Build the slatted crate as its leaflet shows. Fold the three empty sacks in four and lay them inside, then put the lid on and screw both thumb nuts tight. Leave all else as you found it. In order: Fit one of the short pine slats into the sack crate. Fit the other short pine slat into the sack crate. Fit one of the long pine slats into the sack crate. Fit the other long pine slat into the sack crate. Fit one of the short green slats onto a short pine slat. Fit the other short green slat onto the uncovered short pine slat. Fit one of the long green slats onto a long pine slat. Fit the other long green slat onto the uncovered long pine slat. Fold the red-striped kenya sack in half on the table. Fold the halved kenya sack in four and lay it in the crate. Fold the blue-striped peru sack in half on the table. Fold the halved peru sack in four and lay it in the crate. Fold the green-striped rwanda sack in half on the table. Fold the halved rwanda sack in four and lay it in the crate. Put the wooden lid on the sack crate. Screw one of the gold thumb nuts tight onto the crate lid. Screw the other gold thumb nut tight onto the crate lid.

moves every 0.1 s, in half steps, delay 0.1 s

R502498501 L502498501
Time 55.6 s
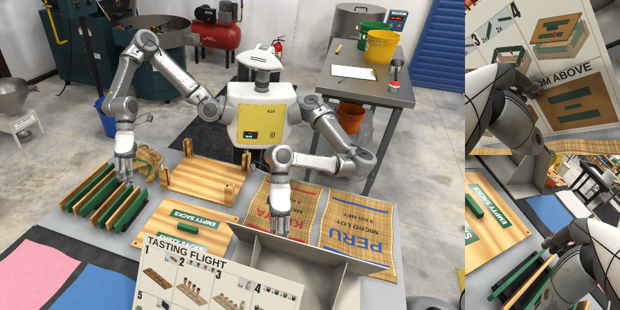C537 R412688473500600500502500400104t509490633i525612635m507613635r489613631e412604579 L540700418500600500498500600104t509510633i525388635m506387635r489387631e622674470

L507494508
L518488516
L535478530
L553466546e553480516
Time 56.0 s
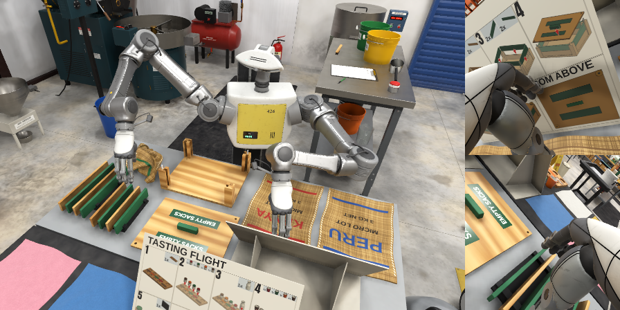C537 R411688473500600500502500400104t509490633i525612635m507613635r489613631e412604578 L541699420500600500497500600104t509510633i525388635m506387635r489387631e623673470

L566458556e571452522
R502496504 L569452561e581426532
L572454561e581428540
L577456557
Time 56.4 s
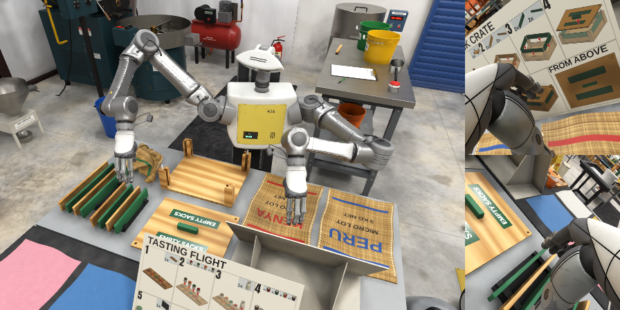C537 R412687473500600500502500400104t509490633i525612635m507613635r489613631e412604578 L555690432500600499498501600104t509510633i525388635m507387635r489387631e638665475

L585468551502502501500
L592478541502504501500
L600486534501504498500
L602490531501504498500
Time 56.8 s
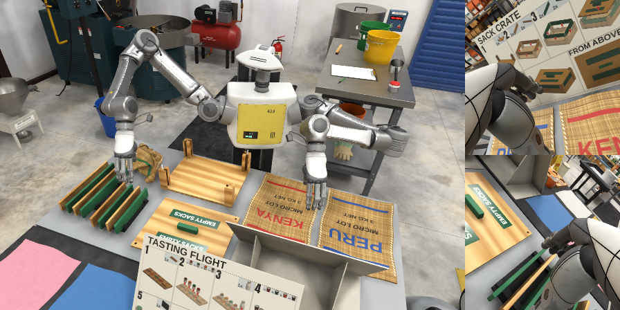C537 R412688473500600500502500400104t509490633i525612635m507613635r489613631e412605578 L570684440499600499499501600104t509510633i525388635m507387635r489387631e655659486

L602494528501504498500
L602494528501504498500
L604494530502504501500
L604494530502506501500
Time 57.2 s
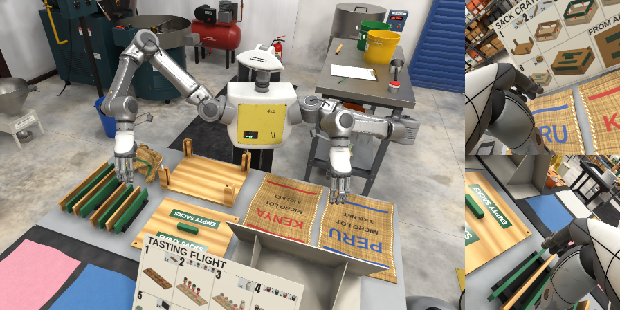C537 R412688473500600500502500400104t509490633i525612635m507613635r489613631e412605578 L592683446500600499502501600104t509510633i525388635m507387635r489387631e673657504

L602494528
L602494528501504498500
L602494528500504500500
L602494528500504500500
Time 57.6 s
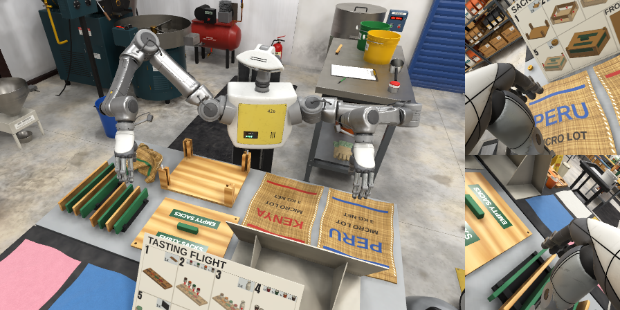C537 R412688473500600500502500400104t509490633i525612635m507613635r489613631e412605578 L616682452500600500506500600104t509510633i525388635m507387635r489387631e686653528

L602494528498504499500
L600494527498504499500
L600494527500504500500
L602494528500504500500
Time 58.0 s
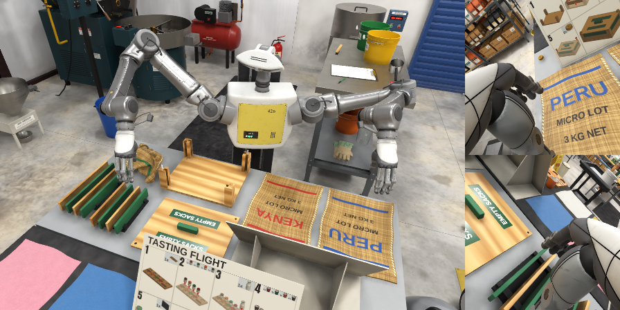C537 R412687474500600500502500400104t509490633i525612635m507613635r489613631e412605578 L637681458500600500510500600104t509510633i525388635m507387635r489387631e690641555

L602494528500504500500
L601494530500504500500
L598494528501504498500
L595494528501504498500
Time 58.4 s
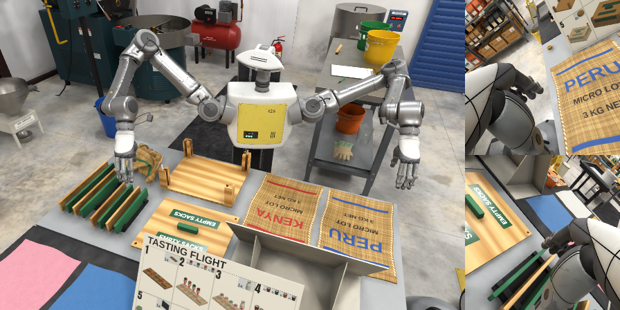C537 R412687473500600500502500400104t509490633i525612635m507613635r489613631e412605578 L659680464499600500513500599104t509510633i525388635m507387635r489387631e685628573

L578496523
L553496516
L528496509
hold
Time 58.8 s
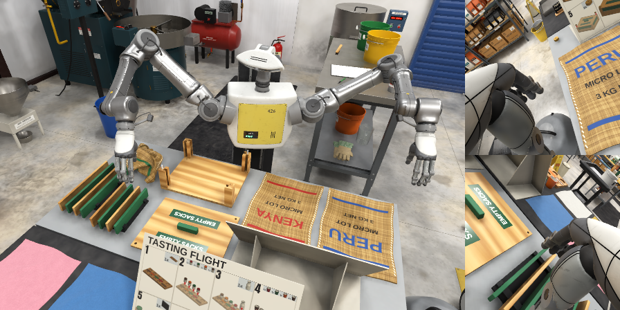C537 R412687473500600500502500400104t509490633i525612635m507613635r489613631e412605578 L673680467499600500515500599104t509510633i525388635m506387635r489387631e682624580

hold
L499500502500502500500
hold
L500498503
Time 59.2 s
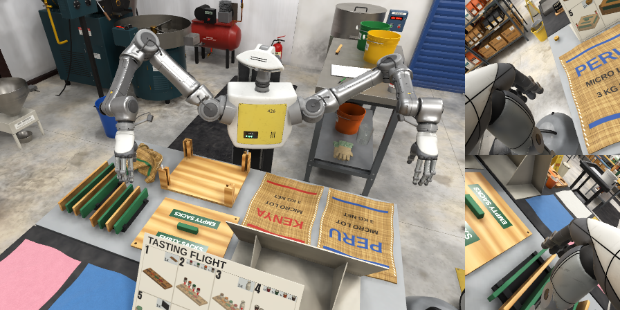C537 R412687473500600500502500400104t509490633i525612635m507613635r489613631e412605578 L674680467499600500515500599104t509510633i525388635m506387635r489387631e682624580

R500488503e498488499 L500488503e503492500
R500472503e498472499 L499470502e503476500
R500454503e501458498 L499454502e501462498
R499446502e503454500 L500446503e500458500
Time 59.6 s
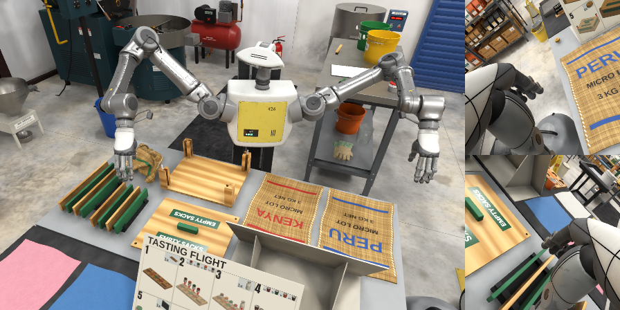C537 R412685473500600500502500400104t509490633i525612635m507613635r489613631e412602578 L674677467499600500515500599104t509510633i525388635m506387635r489387631e682622580

R499448502e503454500 L500448503e500458500
R500454503e500458500 L500454503e501458498
R500460503e498458499 L499458502e501458498
R499468502e496460495 L499466502e501458498
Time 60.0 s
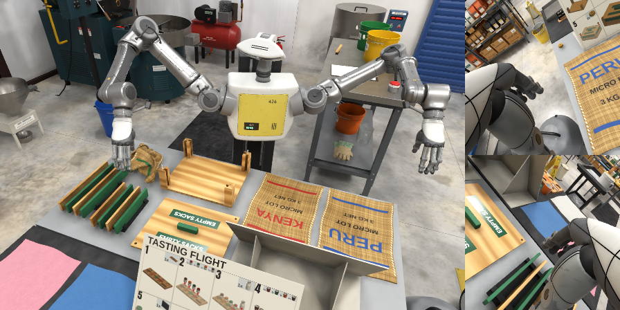C537 R412673474500600500502500400104t509490633i525612635m507613635r489613631e412592579 L674665468500600500515500599104t509510633i525388635m506387635r489387631e682613580

R499484502e495474494 Le501472498
Re497492498 L500496503
hold
hold
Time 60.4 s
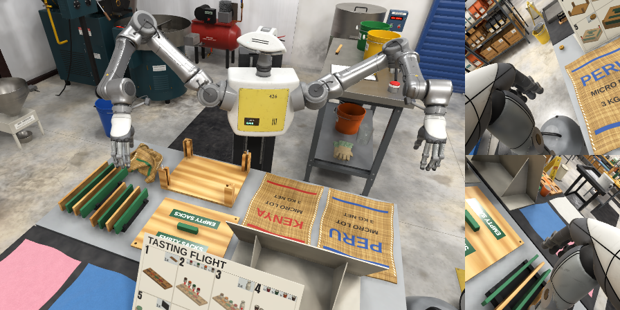C537 R412670473500600500502500400104t509490633i525612635m507613635r489613631e412587578 L674662468499600500515500599104t509510633i525388635m506387635r489387631e682607580

hold
hold
B497497499
B493490498
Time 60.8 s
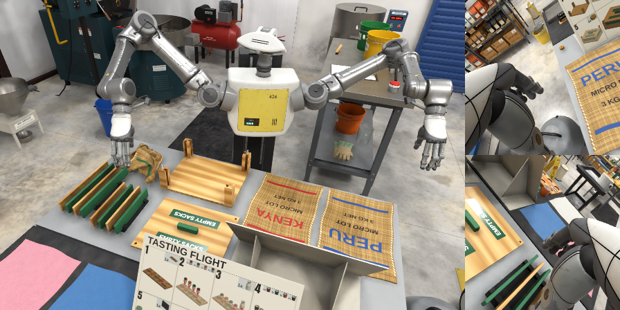C537 R412670474500600500502500400104t509490633i525612635m507613635r489613631e412587578 L674662468499600500515500599104t509510633i525388635m506387635r489387631e682607580

B487482496
B481474494
B475468492
B470462491
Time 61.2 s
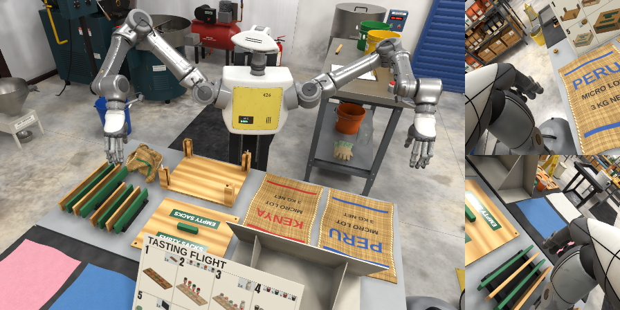C537 R402670481500600500501500400104t509490633i525612635m507613635r489613631e405587585 L664662472499600500517500599104t509510633i525388635m506387635r489387631e675607584

B466456490
B463451489
B460448488
R496500502 B458446487
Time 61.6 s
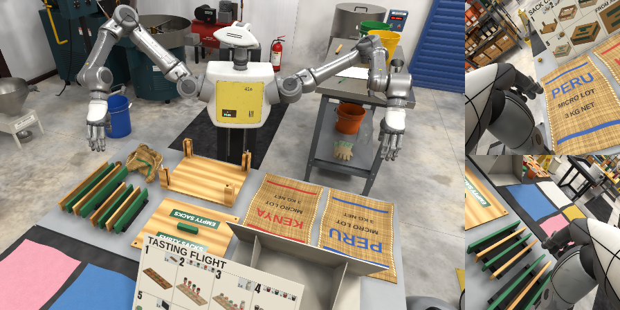C537 R380670500500600500498500400104t509490633i525612635m507613635r489613631e387587602 L641662482499600500520500598104t509510633i525388635m506387635r489387631e657607593

B457444486
B457444486
B457444487
B459443491
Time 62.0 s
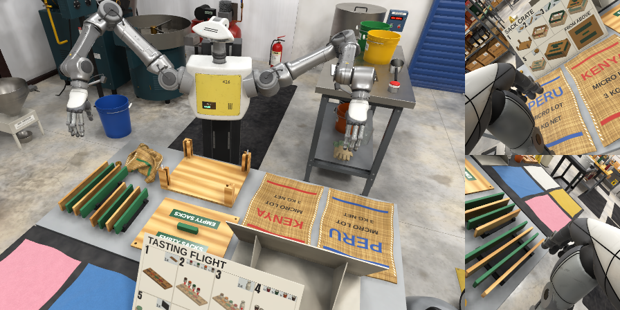C537 R351671524501600501493501400104t509490633i525612635m507613635r489613631e365587626 L611661493500600500525500597104t509510633i525388635m506387635r489387631e634607605

B465441497
B467448494
B466460486
B469469485
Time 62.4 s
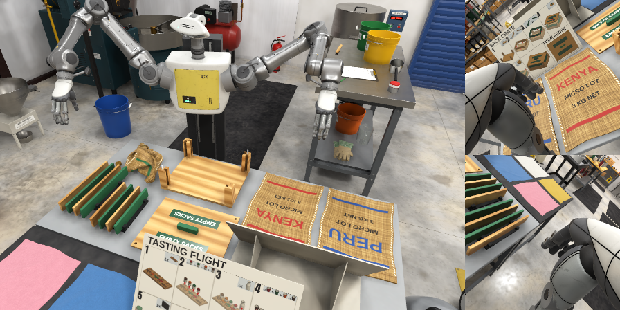C537 R328670546501600499491499400104t509490633i525612635m507613635r489613631e347585651 L587660511500600499525501597104t509510633i525388635m506387635r489387631e609604626

B475475490
B479483494
B485490497
hold
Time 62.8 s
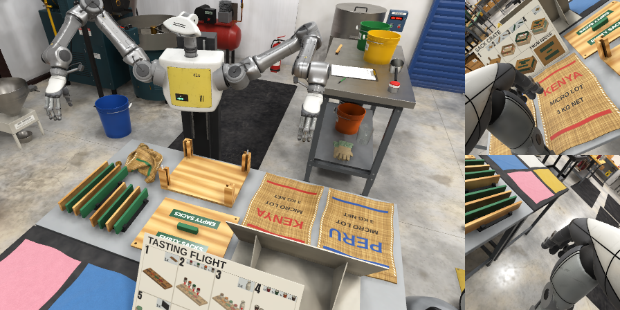C537 R319670554500600501489501401104t509490633i525612635m507613635r489613631e336585667 L577664513499600501528499596104t509510633i525388635m506387635r489387631e597604633

R485500526
L497502500501502498500
R499498502
R499496512502500504500
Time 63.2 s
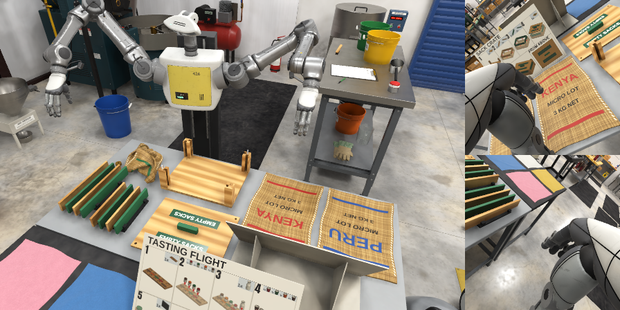C537 R316670559501600500488500401104t509490633i525612635m507613635r489613631e334587672 L574662517500600500528500596104t509510633i525388635m506387635r489387631e595603637

R497492518 L505496514
R496490515500498503500
hold
hold
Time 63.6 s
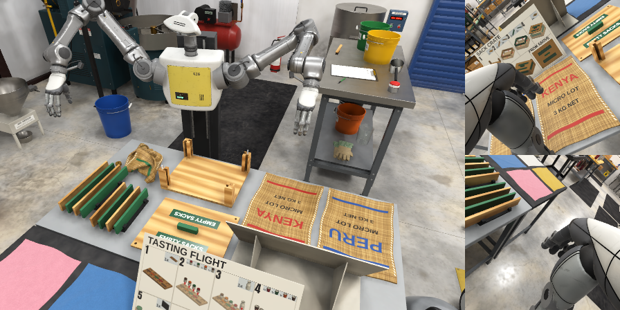C537 R316670560500600501488501401104t509490633i525612635m507613635r489613631e335587672 L574661518500600500528500596104t509510633i525388635m506387635r489387631e595603638

R499492504
hold
R500496510 L504502508500500500500
R499494504497498500500
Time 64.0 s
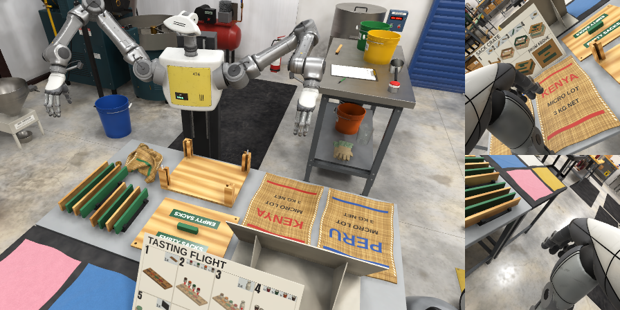C537 R316670559500600501488501401104t509490633i525612635m507613635r489613631e335587672 L574662517500600500528500596104t509510633i525388635m506387635r489387631e595603637

R502488491493496499500
R504482478490494497500e456510426
R506478466484494495500e450516424
R507474455479492491500e442528425
